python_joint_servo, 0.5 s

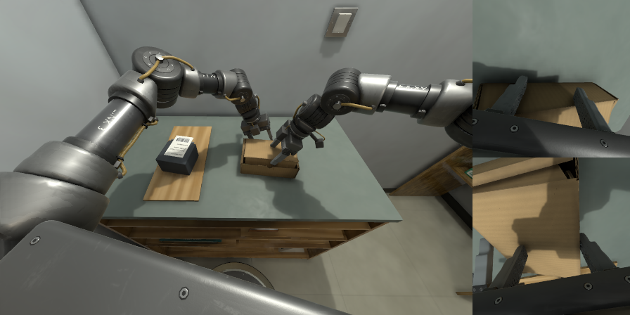R joints 102 17 -104 93 -55 16 73, 549 -21 93, 0 40 -92, -99 -13 -6, 75. L joints 100 8 -120 66 -42 28 -13, 655 31 45, 6 -42 -91, 11 -90 42, 70. Torso joints 719. Base. Head 14 49. Camera 125 19 532, 63 16 -76, 25 -97 0
right.servo_j([1.775, 0.297, -1.816, 1.621, -0.963, 0.271, 1.274])
right.gripper.move(0.075)
left.servo_j([1.739, 0.146, -2.088, 1.155, -0.726, 0.483, -0.225])
left.gripper.move(0.070)
torso.move(0.719)
base.move(0.000, 0.000, 0.000)
head.move(0.248, 0.859)

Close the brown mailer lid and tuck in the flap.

right.servo_j([1.765, 0.294, -1.814, 1.626, -0.984, 0.304, 1.294])
right.gripper.move(0.096)
left.servo_j([1.737, 0.145, -2.087, 1.154, -0.726, 0.482, -0.222])
head.move(0.246, 0.859)
